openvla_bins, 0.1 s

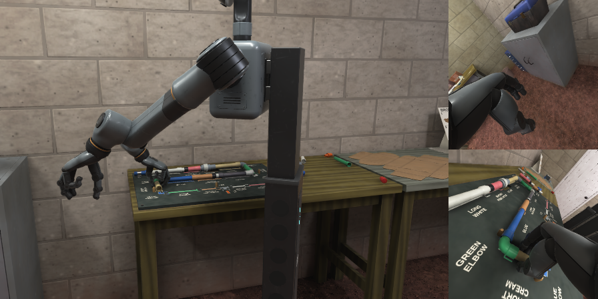R -284 147 1626, -1 96 28, 97 -5 22, 17, tips 12 28 123, 25 61 126, 6 63 124, -14 43 56. L -390 122 1052, 0 98 22, 99 4 -14, 56, tips 16 -11 123, 27 -83 124, 6 -83 124, -13 -40 67. Base. Camera 543, 0 -97 -23

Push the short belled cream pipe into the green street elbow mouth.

128 122 127 128 131 129 79 129 124 128 128 133 128 128 132 128 128 128 130 128 128 128 128 128 128 150 128 128 128 128 128 128 128 128 128 128 128 128 128 128 128
